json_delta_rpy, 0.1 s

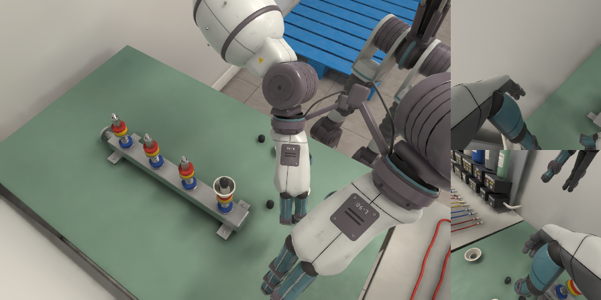R 594 127 141, -9 12 -99, 79 61 0, 65, tips 21 13 153, 34 99 155, 9 99 154. L 730 242 324, 0 0 -100, -100 0 0, 119, tips 21 13 152, 30 -130 154, 6 -130 154. Base. Camera 900 271 794, -35 -43 -83, -77 64 -2

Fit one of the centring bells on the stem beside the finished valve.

{"right": {"position": {"x": -9.9, "y": 15.3, "z": -7.2}, "rotation": {"roll": -1.2, "pitch": -0.6, "yaw": 0.0}, "grip": 0.49, "thumb": {"thumb_x": 0.0, "thumb_y": 5.2, "thumb_z": 0.0}, "index": {"index_x": 0.0, "index_y": -2.5, "index_z": 0.0}, "middle": {"middle_x": 0.0, "middle_y": -2.2, "middle_z": 0.0}}}
